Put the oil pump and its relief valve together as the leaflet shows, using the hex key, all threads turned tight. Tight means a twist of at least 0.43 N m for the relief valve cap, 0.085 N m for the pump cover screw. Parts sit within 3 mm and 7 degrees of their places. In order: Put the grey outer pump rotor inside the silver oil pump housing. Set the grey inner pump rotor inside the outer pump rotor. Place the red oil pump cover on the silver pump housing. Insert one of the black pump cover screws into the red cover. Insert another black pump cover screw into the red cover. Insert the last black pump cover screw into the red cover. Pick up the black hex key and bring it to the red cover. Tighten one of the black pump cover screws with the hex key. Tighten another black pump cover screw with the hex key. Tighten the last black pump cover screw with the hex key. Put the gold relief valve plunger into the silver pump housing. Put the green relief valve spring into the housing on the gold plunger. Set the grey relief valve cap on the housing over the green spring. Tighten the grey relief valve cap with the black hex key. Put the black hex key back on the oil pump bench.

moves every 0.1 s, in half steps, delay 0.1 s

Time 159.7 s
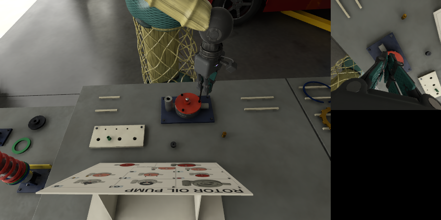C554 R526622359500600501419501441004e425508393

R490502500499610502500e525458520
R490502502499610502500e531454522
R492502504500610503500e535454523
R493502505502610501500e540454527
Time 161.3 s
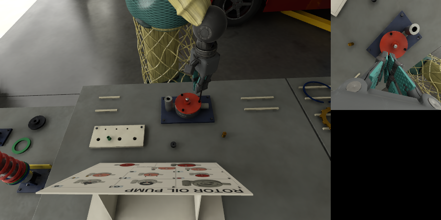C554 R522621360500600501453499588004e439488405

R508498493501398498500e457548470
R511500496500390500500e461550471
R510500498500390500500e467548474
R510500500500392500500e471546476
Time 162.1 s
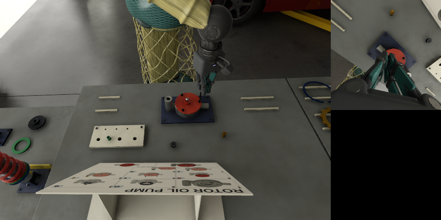C554 R525620359500600501414500448004e425508394

R505500509501394498500e482532488
R504500511500394500500e482532488
R502498510500394500500e483530489
R501500511500394500500e482530490
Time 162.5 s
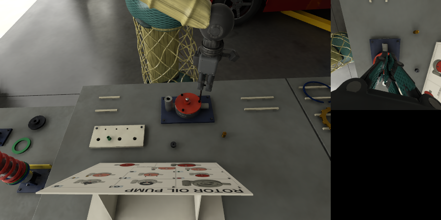C554 R527620361500600501478501402004e421515391

R500500510500394500500e482526493
R497502510500396500500e482526493
R495500509501398498500e478526495
R495500506501400498500e483522496
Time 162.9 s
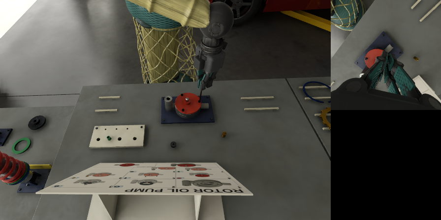C554 R526620363500600501547501412004e417521389

R493500505500400500500e483524496
R492498504500400500500e480524496
R492500504500400500500e483524496
R492500501500398500500e481522498
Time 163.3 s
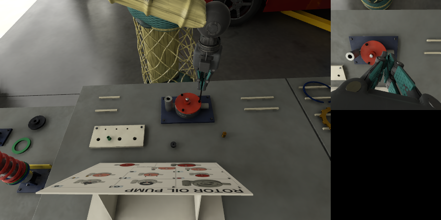C554 R525620364500600501598500480004e413526388

R491500498500398500500
R493500497500400500500e487522497
R494500498500404500500e487522497
R495500496501412498500
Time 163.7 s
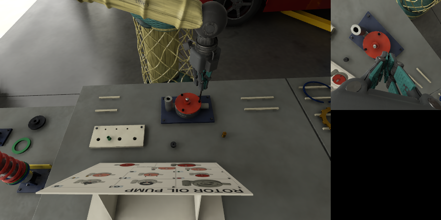C554 R523620364500600501584500554004e410531388

R498502496500440500500
R500504500500474500500
R502506501
R500506500
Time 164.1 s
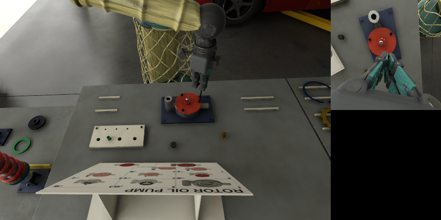C554 R522621363500600501552499586004e408533388

R502506501500508500500
R502506504500520500500e501504498
R503504505500546500500
R505502507500576500500e507490501
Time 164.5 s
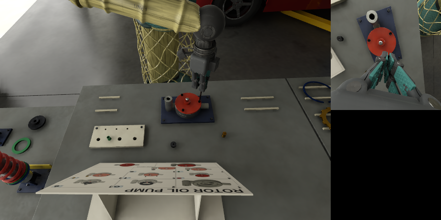C554 R522622363500600501557499582004e409533387

R508502506502594501500e513486500
R509502505502600501500e513486500
R509502502503600500500e514484501
R509502502501600498500e513480503
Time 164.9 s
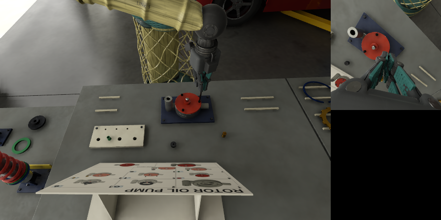C554 R523622364500600500596500529004e411530388

R510502500500600500500e517480501
R511502499500602500500e517482501
R510502498501604498500e517480504
R507502495501604498500e516476505
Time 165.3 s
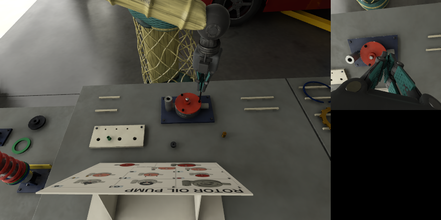C554 R525622364500600500588500453004e415526388

R506502492501604498500e517478504
R506502492500604500500e517478504
R505502491500604500500e519476505
R502502491500604500500e515474507
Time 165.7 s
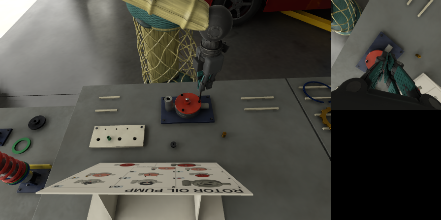C554 R526622362500600501528501404004e419520389

R499502492500606500500e514474509
R498502490500604500500
R496502492500604500500e516468513
R495502493499604502500e514470511
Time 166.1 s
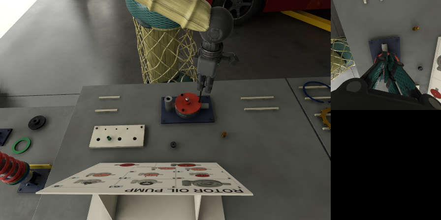C554 R526622360500600501450501413004e422514391

R492502494499602502500e517468514
R491502495500604500500e519464515
R491502498499608502500e522460518
R492502501499610502500e528456520
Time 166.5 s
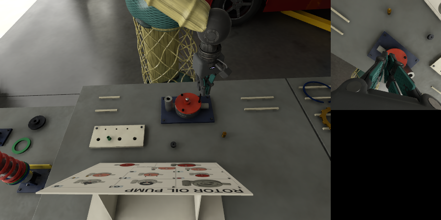C554 R525622359501600502403501475004e425507394

R490502502499610502500
R491502505500608503500e534454525
R494502508500608503500e537456525
R497502507500594500500e538458526
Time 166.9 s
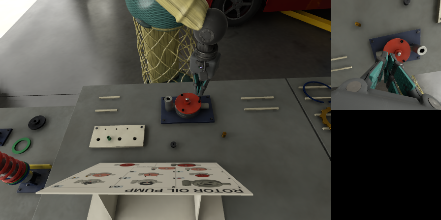C554 R523622359501600501412500547004e432497399

R497502507500574500500e535464523
R499502504500546503500e526480513
R500502503500518503500
hold
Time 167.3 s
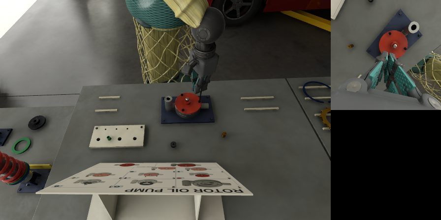C554 R522622361501600501461500592004e438489404

hold
R500498500500492500500
R501494498500484500500
R503490497502462501500
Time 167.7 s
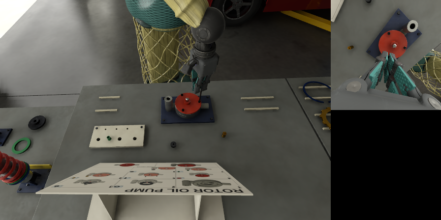C554 R522622361501600501460500592004e438489404

R504490495500438500500e473526483
R505494494500416500500e461540476
R507498495500398500500e461548471
R509500495500390500500e465548474
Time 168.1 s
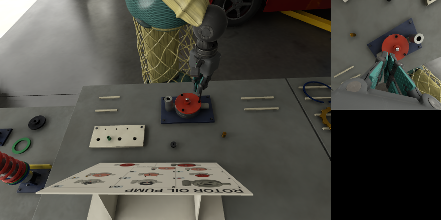C554 R522620360500600501425499566004e432495401

R510500498500392500500e471546476
R510500500500392500500e474544479
R512500502501392498500e480540481
R510502503501394498500e483538483
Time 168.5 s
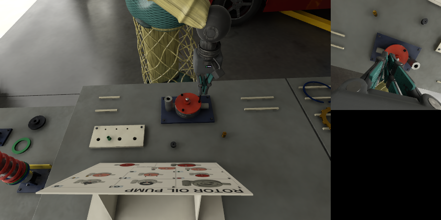C554 R524620359500600501400500498004e426505395

R509500505500394500500e481536485
R507500508498396499500e483534486
R507500511500394500500e484532487
R505498509500394500500e485530490
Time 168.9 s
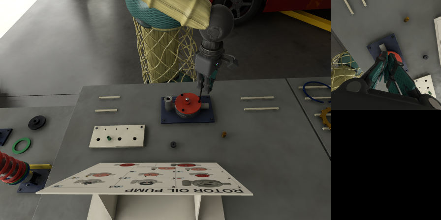C554 R526620360500600501441501420004e422513392

R504500508501394498500e485530490
R501500511501396498500e484528492
R498500512500394500500e484528492
R497500510500396500500e482526493
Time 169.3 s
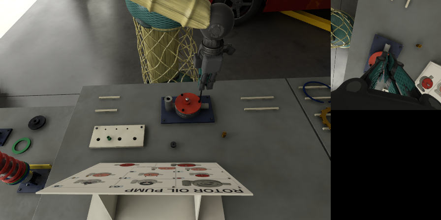C554 R527620362500600501518501402004e418519390

R495500509500398500500e484524495
R494500508500400500500e483522496
R493500505501400498500e481522498
R492500504500398500500e481522498
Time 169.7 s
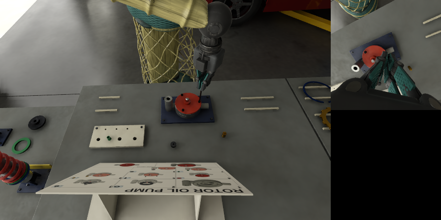C554 R526620364500600501582501443004e415525389

R493500502500400500500e484520497
R492500501500400500500e484522497
R493500499500400500500
R491500498500400500500e487522497
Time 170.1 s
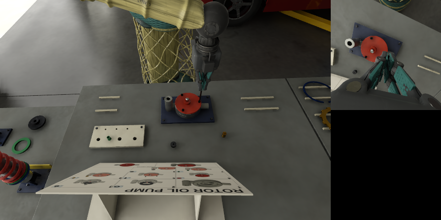C554 R524620364500600501598500518004e411530388

R493498497500404500500e487522497
R495500496501410498500e491516498
R498502496500438500500
R501504498500474500500
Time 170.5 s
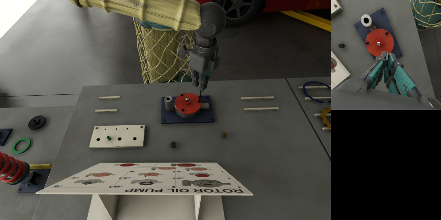C554 R522620363500600501561499579004e408534388

R502506501
R502506501
R502506501500508500500
R502506501500518500500
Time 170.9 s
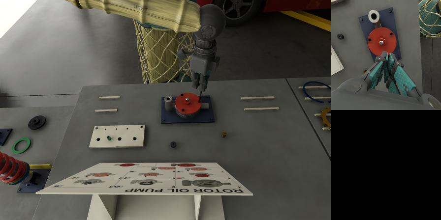C554 R522621363500600501552499586004e408534387

R503506505500544500500e500500500
R505502507500576500500
R508502506500594500500e510486500
R509502505502600501500e513486500
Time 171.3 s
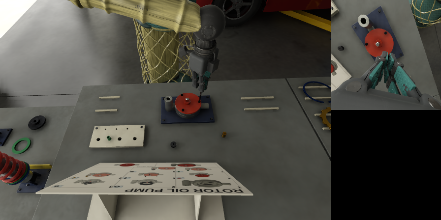C554 R522622364500600500578499563004e409533387

R510502503502600501500e516486500
R509502502500600500500e514482501
R510502500500600500500e513480503
R510502498500600500500e516480503
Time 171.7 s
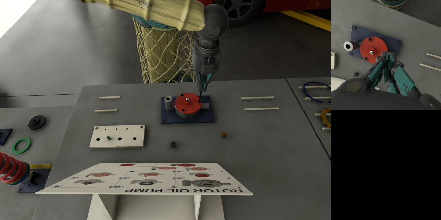C554 R524622364500600501600500491004e412529388

R508502496500602500500e516480503
R508502496500602500500e515476504
R508502493500604500500e515478504
R506502492500606500500e515478504
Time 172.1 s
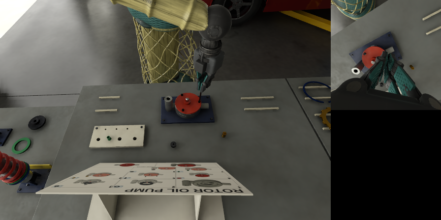C554 R526622363500600501565501424004e416524388

R505502491500606500500e513476506
R502502491498606499500e514474509
R499502492498606499500e511474509
R498502490500604500500
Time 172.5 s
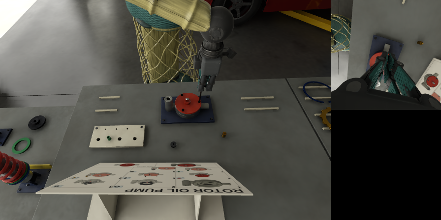C554 R527622361500600501489501401004e420519390

R496502492500604500500e515470510
R495502493499604502500e512474510
R492502494499606502500e513470513
R491502495500604500500e516464515
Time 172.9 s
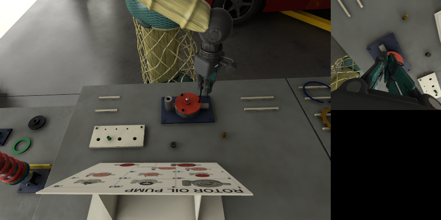C554 R526622360500600501421501439004e423512392

R491502498500606500500e517462517
R492502501499606502500e522460518
R492502504499606502500
R493502505500596500500e526460521
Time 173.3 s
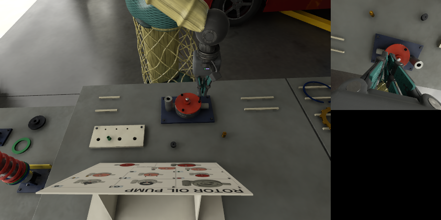C554 R524622359501600501401500516004e427504396

R495502506502582501500e525468517
R496502505502560501500e520476514
R499502504500542500500
R500502503500526500500
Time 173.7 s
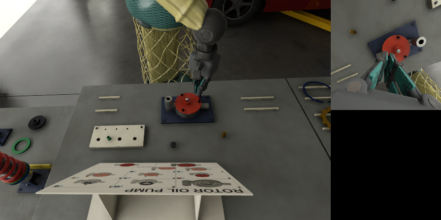C554 R522622360500600501428500570004e432497400

hold
hold
R500502500501498498500
R500502497503492497500
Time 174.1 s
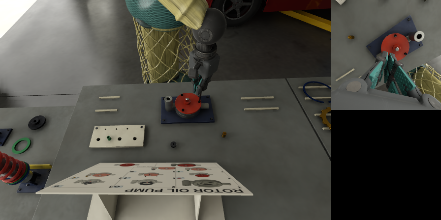C554 R522622360500600501436499577004e433495401

R498500496504486495500e472524487
R497500495505482494500
R497500495505484494500
R498500496504488495500
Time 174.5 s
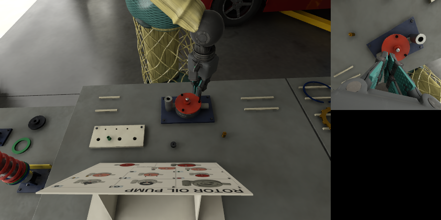C554 R522622359503600503431499573004e428499399

R501500498
hold
hold
hold
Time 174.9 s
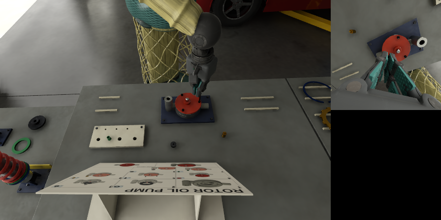C554 R521622358505600506426500567004e426501398

R500500500500498500524
hold
hold
hold
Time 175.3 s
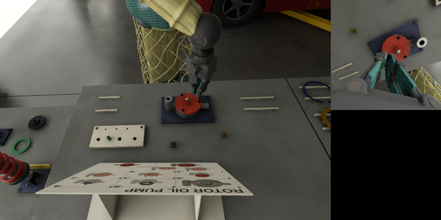C554 R521622358505600506426500567019e426501398

hold
hold
R502494501
R502484501
R504468495
